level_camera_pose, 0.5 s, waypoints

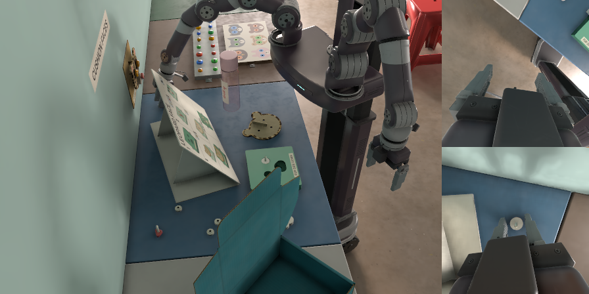R -348 1199 1526, -34 93 -16, -43 0 90, 40. L 402 965 844, 0 100 0, -44 0 90, 94. Base. Camera 1229, -5 70 71, 100 6 0
R413800631466593484457500590040 L601741461500600500456500590094 B500500500

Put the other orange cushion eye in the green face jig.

R413800631466593484457500590006
